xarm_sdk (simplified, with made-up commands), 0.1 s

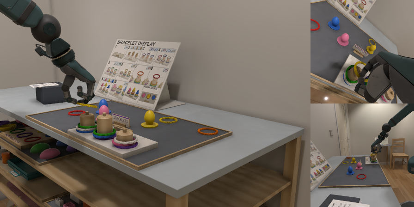R 395 195 902, -13 -7 -99, 88 46 -15, 0, tips 18 36 106, 19 53 108, 7 44 65. Base. Camera 551 -781 1135, 7 97 -23, 100 -7 0
arm.set_servo_cartesian([394.6, 195.2, 902.3, -171.5, -0.1, 117.8])
arm.set_gripper_position(0)
arm.move_thumb(17.6, 36.1, 106.2)
arm.move_index(19.4, 53.0, 108.0)
arm.move_middle(6.8, 44.2, 64.9)
base.move(0.0, 0.0, 0.0)

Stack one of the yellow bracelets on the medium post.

arm.set_servo_cartesian([394.9, 196.6, 899.2, -172.2, -0.9, 116.3])
arm.set_gripper_position(3)
arm.move_thumb(17.6, 38.5, 105.3)
arm.move_index(20.2, 48.2, 104.4)
arm.move_middle(6.8, 44.2, 64.8)
